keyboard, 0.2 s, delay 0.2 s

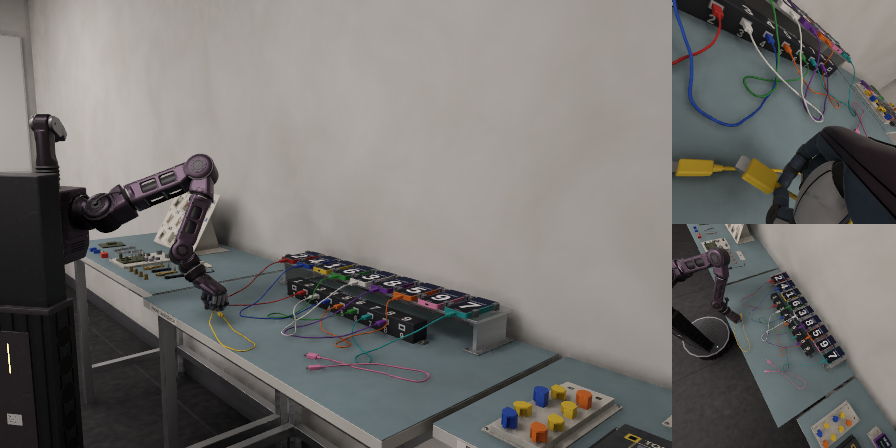R -347 533 1578, 0 100 0, 98 0 -20, 0, tips 15 31 90, 16 44 91, 5 37 53, -9 35 47, -18 35 43. Base. Camera 569, 0 17 99, 100 -1 0

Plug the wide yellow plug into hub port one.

> d14 r22 w22 e6
